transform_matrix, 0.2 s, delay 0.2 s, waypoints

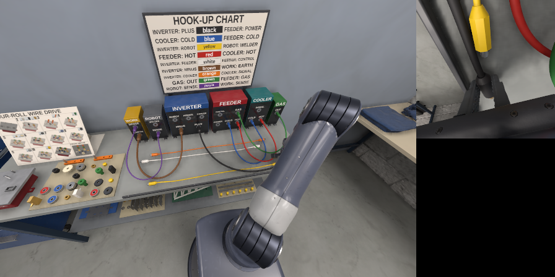R 389 -397 17, 7 -41 -91, 99 17 0, 23. Base. Head -8 48. Camera 19 141 718, 66 -9 -74, -14 -99 0
matrix: -0.152 0.986 0.070 0.389 0.896 0.168 -0.410 -0.397 -0.416 0.001 -0.909 0.017; gripper: 0.023
base: 0.000 0.000 0.000
head: -0.140 0.837

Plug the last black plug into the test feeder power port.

matrix: -0.143 0.987 0.068 0.389 0.898 0.158 -0.411 -0.397 -0.416 0.002 -0.909 0.017; gripper: 0.000
